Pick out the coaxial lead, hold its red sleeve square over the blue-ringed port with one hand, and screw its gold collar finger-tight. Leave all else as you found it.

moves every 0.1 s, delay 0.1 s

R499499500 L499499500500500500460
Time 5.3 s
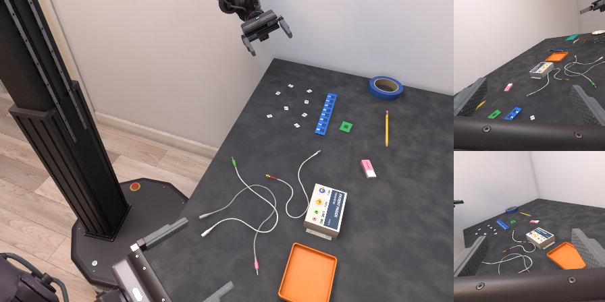C547 R489622307579507561559517421110e396552305 L532628475527507404409535477110e459557525

L499501497500499501460
L499504491501497502460
L498509480502494504500
L498514471503490507460
L497517464503487509460
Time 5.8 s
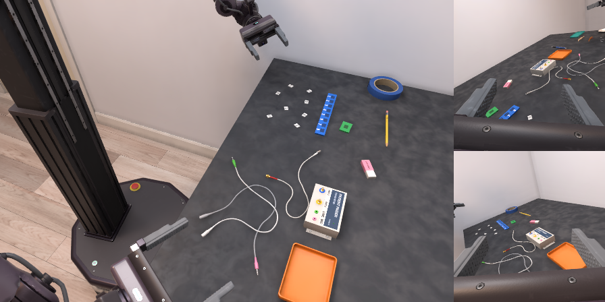C547 R489622307579507561559517421110e396552305 L531632467536512407410530469071e458556526

L496519461504486510460
L496520460504487510466
L496520460504487510500
L496520459504486510500
L497520460504486510500
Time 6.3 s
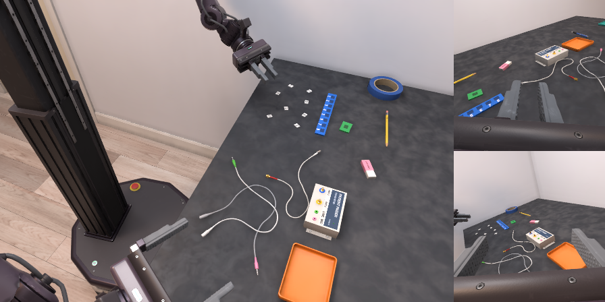C547 R489622307579507561559517421110e396552305 L529645441556528422417515446022e457560523

L497520461504486510500
L496520461504486510500
L495520460504486510500
L495520461504486510500
L495521462504486510500
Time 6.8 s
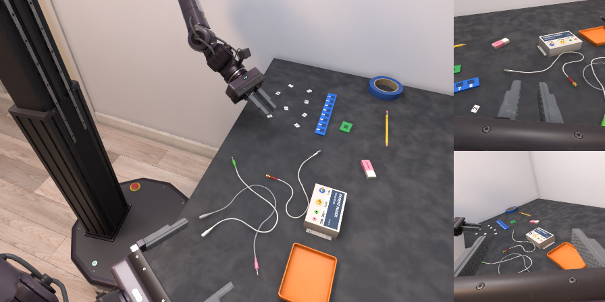C547 R489622307579507561559517421110e396552305 L527655421567544440431506428022e455571509

L495520462504486510500
R499499502 L496520462504486510500
L495520461504486510500
L495519462504486510500
L495518465504487510500
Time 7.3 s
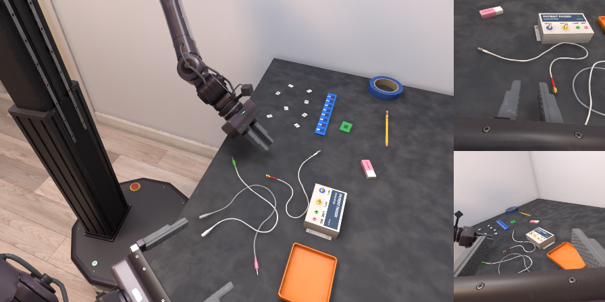C547 R489622307579507561559517421110e396552305 L525668397570562464454500411022e452580482

L494514472503490508500
L496508482502493505500
L497504492501496503500
L498501498
hold
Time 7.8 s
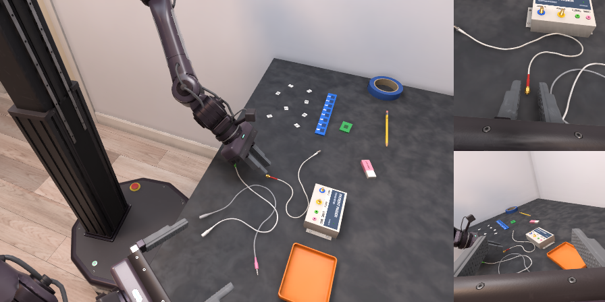C547 R489622307579507561559517421110e395552305 L523672389568568473463500407022e451580466

hold
hold
hold
hold
L499498502
hold
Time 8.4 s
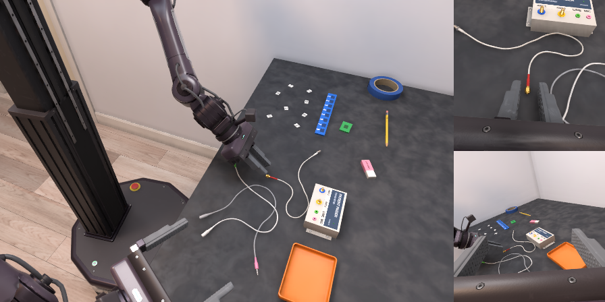C547 R489622307579507561559517421110e395552305 L523672389568568473462500407022e451580466

hold
hold
hold
Le505498498
Le510497500
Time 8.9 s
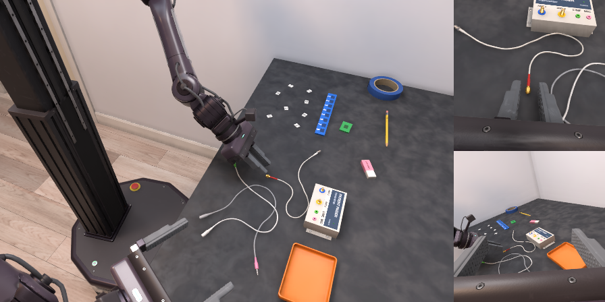C547 R489622307579507561559517421110e395552305 L523672389568568473463500407022e452580467

Le513496501
Le514495501
L502502500
L505507500
L505510499
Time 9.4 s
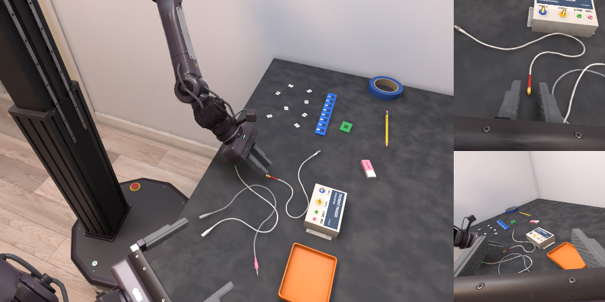C547 R489622307579507561559517421110e396552305 L525674389568568473463500407022e457578465

L505513499
L503512500
L501507501
L499503501
L501500503
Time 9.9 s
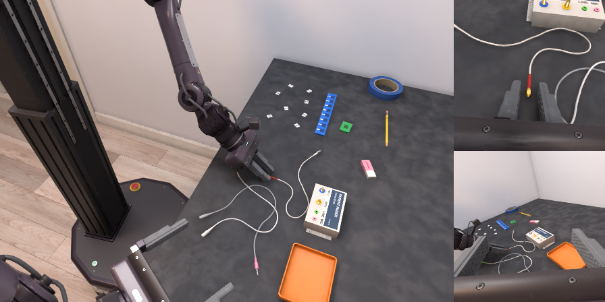C547 R489622307579507561559517421110e395552305 L526678389568568472462500407022e456577458

hold
L499499500
hold
hold
L499499502500500500493
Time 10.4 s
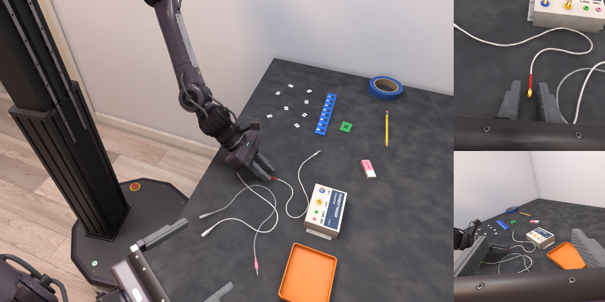C547 R489622307579507561559517421110e395552305 L526678389568568473462500407022e456576457

hold
hold
L499499501500500500494
hold
L499498501500500500497
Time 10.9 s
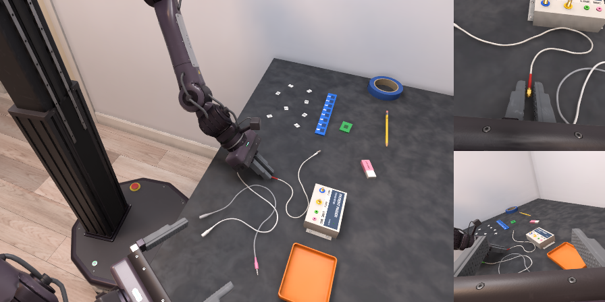C547 R489622307579507561559517421110e395552305 L526678389568568473463500407010e456576457

hold
L499499501499500500497
hold
hold
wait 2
L500495501
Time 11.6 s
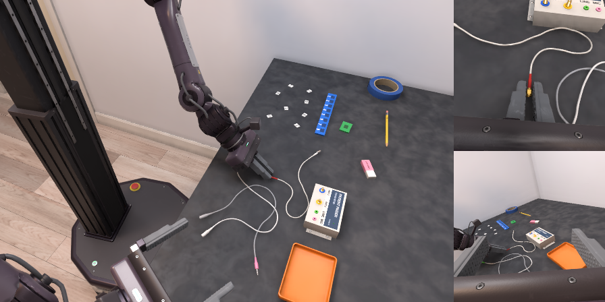C547 R489622307579507561559517421110e395552305 L526678389568568472462499407009e456577457

R499499501500500500460 L500489501500500499500
R499499502500500500460 L501480502500501498500
R500497503500500500460 L501470501499501498500
R503493506501499502460 L503461500498502496500
R507489510503498504460 L505455499497503494500
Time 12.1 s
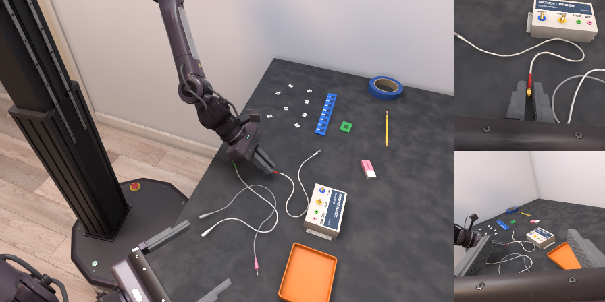C547 R490622307579507561559518422085e395551304 L527668389569566471461500408009e459578472

R513481517505497507460 L506453498496503494500
R518474523507495510460 L506452498496503493500
R521469527508494512460 L506451498496503493500
R522467529509494513463 L506451498496503493500
R523467529509494513500 L506451498496503493500
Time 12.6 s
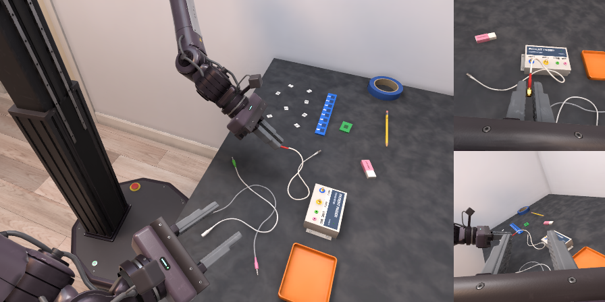C547 R501607320571512570561541432025e398539297 L530639387575554462455498411009e465574486

R523466529509493512500 L505452498497503493500
R523466529509493512500 L505452498497503493500
R523466529508494513500 L505451498496503493500
R523466530509494513500 L505451499496503493500e507492512
R523466529509494513500 L505451499496503493500e506492510
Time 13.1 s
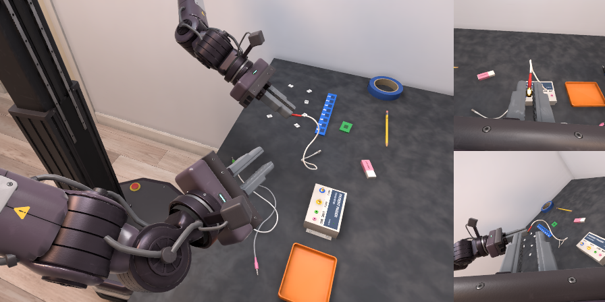C547 R515589335558514580555566449017e405534295 L533612385578542454450499414009e470569494

R522465529509493512500 L505451498496503493500
R523465529509493512500 L505451498496503493500
R523467529509494512500 L504452499496503494500
R523469531508495512500 L504452499497503494500
R522475534506496509500 L503454499497503493500
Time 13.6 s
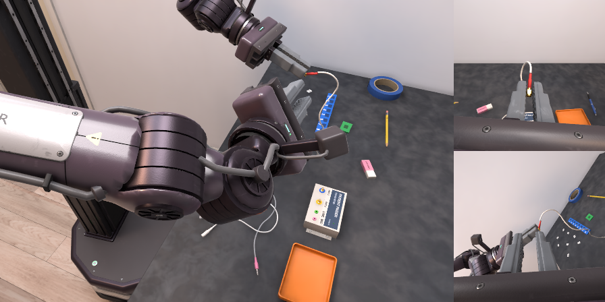C547 R528571351545512589541585468017e419535298 L536585384580529447445499417009e475563499

R520483537504497506500 L503457499497503494500
R518493540502498504500 L502468500497502496500
R516500539501499501500 L501480500498502497500
R512502530 L500490500499501498500
R507501519
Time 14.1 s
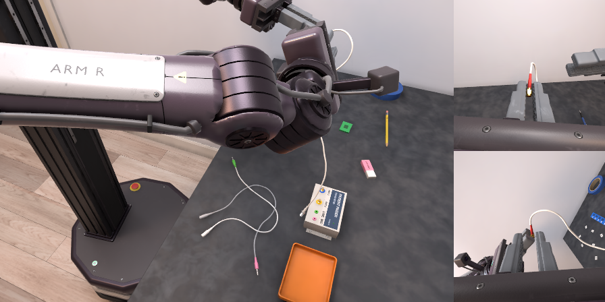C547 R538567369540510591537589474017e432539304 L538570383579521443441500419009e477560501

R502500509
hold
hold
hold
hold
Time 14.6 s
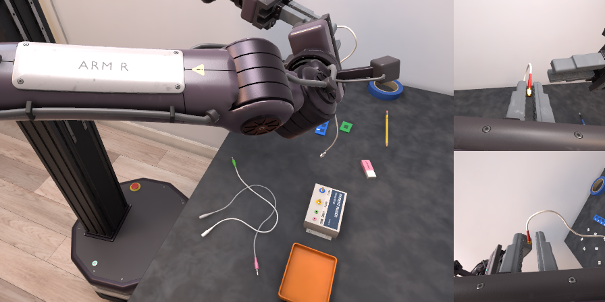C547 R540568373541510591537589474017e433539304 L538570383579521443442500419009e477560501

hold
R498499503 L499499502
hold
L498499502
hold
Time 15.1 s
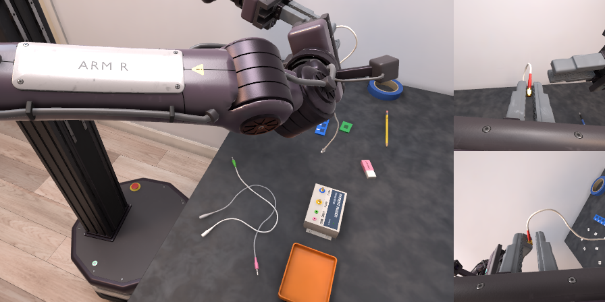C547 R539568373541510591537589473017e432539304 L538570383579521443442500419009e477560501

hold
hold
hold
hold
hold
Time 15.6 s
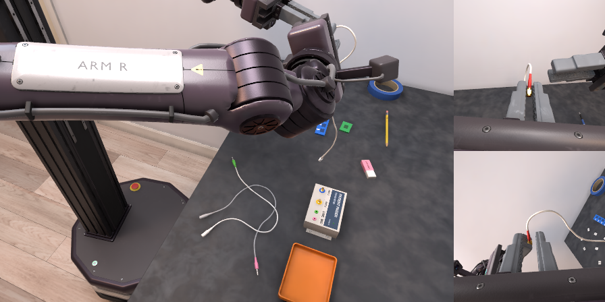C547 R539568373541510591537589473017e432539304 L538570383579521443442500419009e477560501

hold
R500499506
R502499511499501499500
R504500516499502499500
R504500518499502499500
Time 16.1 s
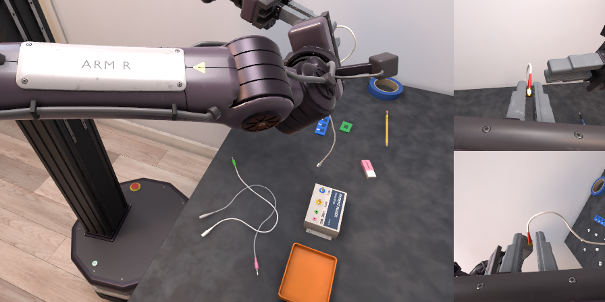C547 R541568377542510590537588472017e433540305 L538570383579521443442500419009e477560501

R504500516
R503500512
R502500508
R501500505
hold
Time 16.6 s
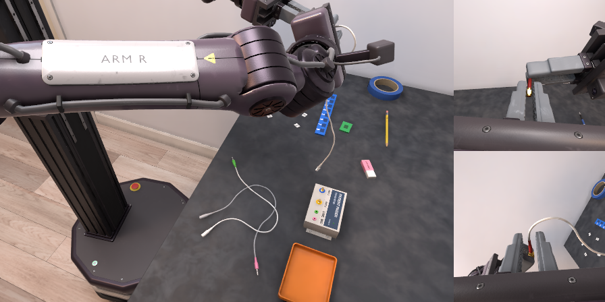C547 R543568383543511590538588471017e436542308 L538570384579521443442500419009e477560501

R499499501
R499499501500500500493
hold
hold
hold
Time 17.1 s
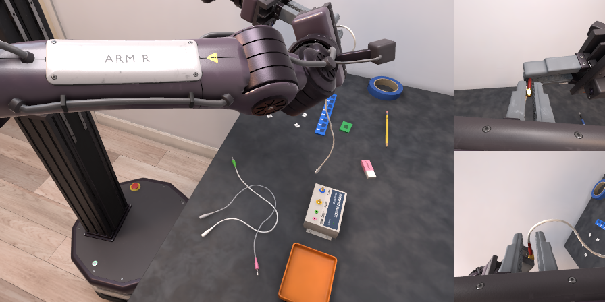C547 R543568383543511590538588472009e436542308 L538570384579521443442500419009e477560501

R498499501500500500497
hold
R498499501500500500497
hold
hold
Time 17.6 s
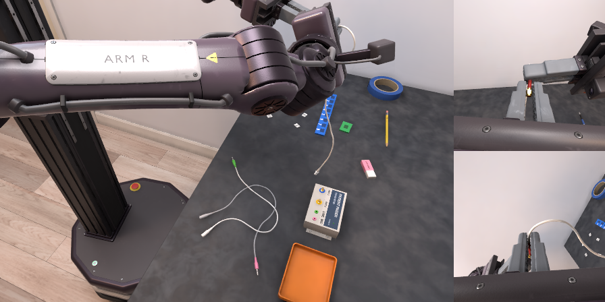C547 R543568383543511590537588472004e436542308 L538570383579521443442500419009e477560502

hold
L499500501500500500515
hold
hold
hold
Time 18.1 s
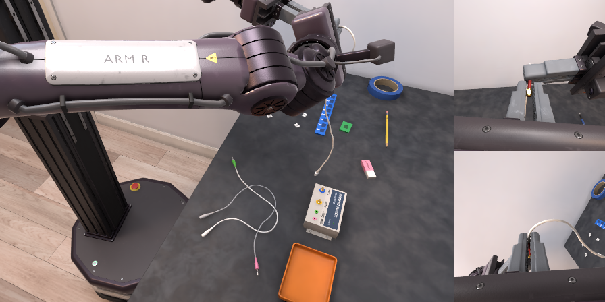C547 R543568383543511590537588472004e436542308 L538570383579521443441500419009e477560502

R499499501
L499499501
hold
hold
hold
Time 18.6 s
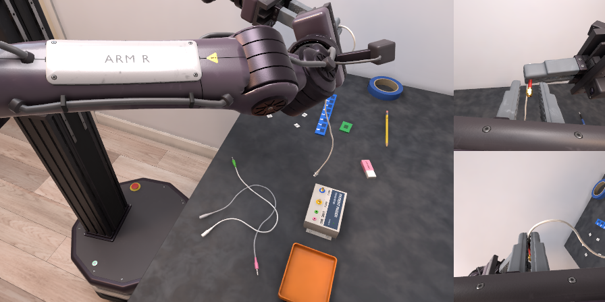C547 R543568383543511590537588472004e436542308 L538570384579521443442500419024e477560502

hold
hold
L498499500
hold
hold
R499499501499500499500
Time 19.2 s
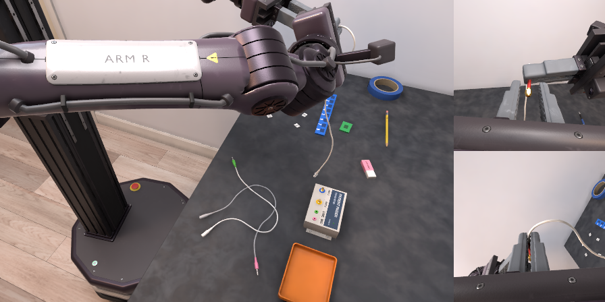C547 R543568383543511590537588472004e436542308 L538570383579521443442500419024e477560501

R500498499498500497500
R502497496497499495500
R506495492496498492500
R509493489494498489500 L499499501
R511493487492497487500
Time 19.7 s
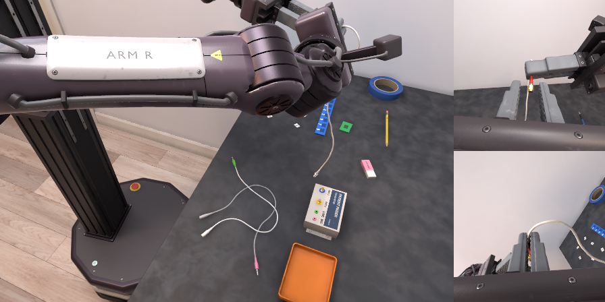C547 R545567379542511590547582468004e438539307 L538570383579521443442500419024e477560501

R511493486492497486500
R511492486492497486500 L499499501500499500500
R511492486491497486500 L500499500500498500500
R512492485491497486500 L502498498500497500500
R512492485492497486500 L503498497500496499500
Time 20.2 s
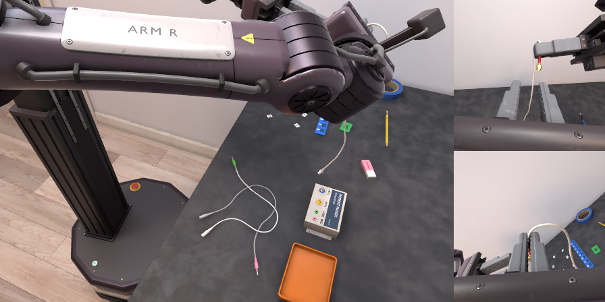C547 R552563371540515590568561459004e445531308 L538570383581521444443500418024e478561499

R511492486492497485500 L505498495500495499500
R511492486492497485500 L507498494499494500500
R512492485492497486500 L508497494499492500500
R512492486492497486500 L508497494500492499500
R511492486492497486500 L507496494500492499500
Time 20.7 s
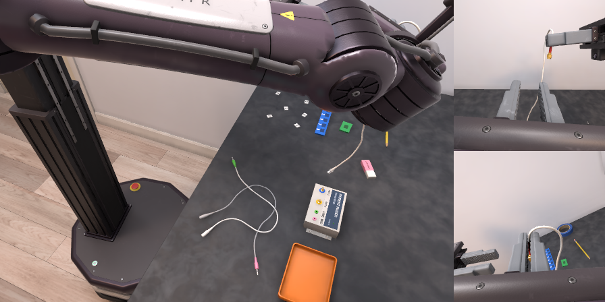C547 R560559362539518590584532457004e452524312 L543569379587520454453500412024e480563488

R511493487492497486500 L506496494500493500500
R511493487492497486500 L505498496500494500500
R509493488493498487500 L504498498499495499500
R506494493494498491500 L502498499
R503495496496499494500 L500498500500498500500
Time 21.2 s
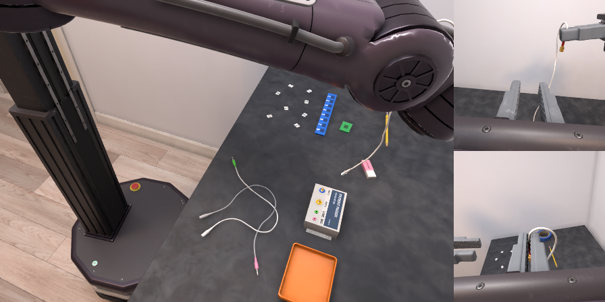C547 R566556353540521589591504459004e458520317 L546568376591519464464500407024e481563478

hold
L499499501
hold
hold
hold
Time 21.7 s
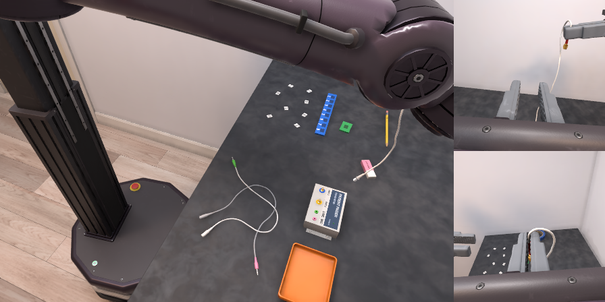C547 R567556352540522589591499459004e458519317 L547568376592519465465500406024e481563477

hold
hold
R497499503 L499499502
hold
hold
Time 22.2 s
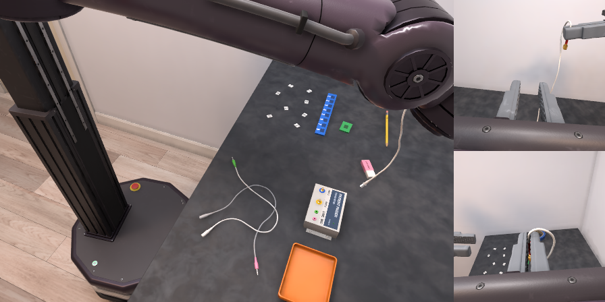C547 R567556353540522589591499459004e458519317 L547568376592519465465500406024e481563477

hold
hold
hold
hold
hold
